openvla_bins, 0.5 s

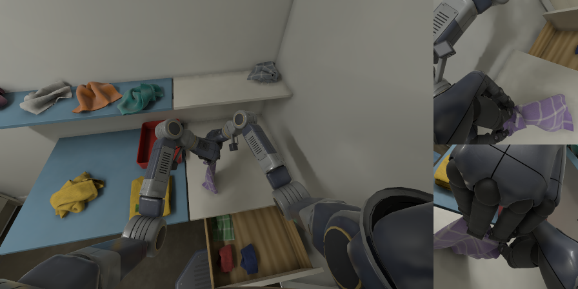R -12 34 760, 0 61 79, -98 -14 11, 0, tips 22 51 120, 22 62 127, 4 43 120, -12 48 121, -27 50 109. L -20 69 683, 11 43 90, -98 -10 17, 0, tips 13 -39 123, 21 -49 125, 5 -44 124, -12 -47 122, -27 -49 109. Base. Head -10 52. Camera 1549, 0 -61 -79

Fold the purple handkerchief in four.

143 133 130 128 128 128 0 128 128 128 128 128 128 128 128 128 128 128 128 128 128 128 145 134 132 128 128 128 0 128 128 128 128 128 128 128 128 128 128 128 128 128 128 128 128 128 128 128 128
